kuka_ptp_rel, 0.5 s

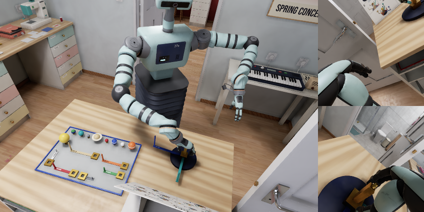R joints 62 40 -58 68 103 -58 -1, 588 -124 77, -9 8 -99, 66 75 0, 44, tips 12 11 104, 20 67 105, 5 67 105. L joints 68 80 -84 117 62 -47 69, 473 264 112, 0 0 -100, -96 29 0, 81, tips 13 10 103, 20 -89 104, 5 -90 105. Torso joints 315. Base. Camera 1042 -514 888, -67 33 -67, 38 92 7

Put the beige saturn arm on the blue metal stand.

R: PTP_REL {A1 -0.34, A2 19.06, A3 -1.40, A4 22.24, A5 -8.23, A6 1.64, A7 25.81}
R: GRIP(44.0)
L: PTP_REL {A1 0.02, A2 0.01, A3 0.01, A4 0.03, A5 0.02, A6 -0.05, A7 0.03}
